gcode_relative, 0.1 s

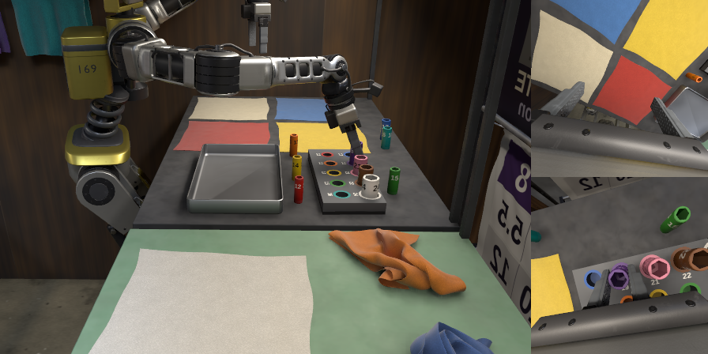R 541 -412 64, 36 -10 -93, -27 -96 0, 28. L 404 7 243, 0 0 -100, 0 -100 0, 110. Base. Camera 15 -1429 507, 25 87 -42, 96 -27 1

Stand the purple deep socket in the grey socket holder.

T1 G91 G1 X0.1 Y0.1 Z-2.1 A0.0 B0.0 C0.0 S17.9
